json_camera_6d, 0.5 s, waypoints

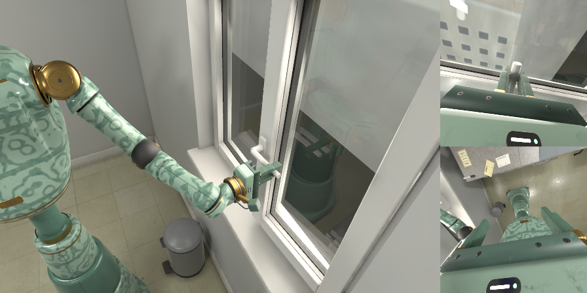R -495 56 517, 2 74 68, -90 31 -31, 110. L 156 63 832, 86 -36 36, 2 74 68, 17. Camera 2030, -2 -74 -68
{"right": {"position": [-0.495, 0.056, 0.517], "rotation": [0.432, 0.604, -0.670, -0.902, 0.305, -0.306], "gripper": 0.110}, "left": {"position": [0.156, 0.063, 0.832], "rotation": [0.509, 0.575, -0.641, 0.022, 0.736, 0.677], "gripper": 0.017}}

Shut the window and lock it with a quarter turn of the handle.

{"right": {"position": [-0.496, 0.059, 0.515], "rotation": [0.431, 0.605, -0.669, -0.902, 0.305, -0.305], "gripper": 0.110}, "left": {"position": [0.183, 0.051, 0.843], "rotation": [0.429, 0.611, -0.665, 0.023, 0.729, 0.684], "gripper": 0.000}}
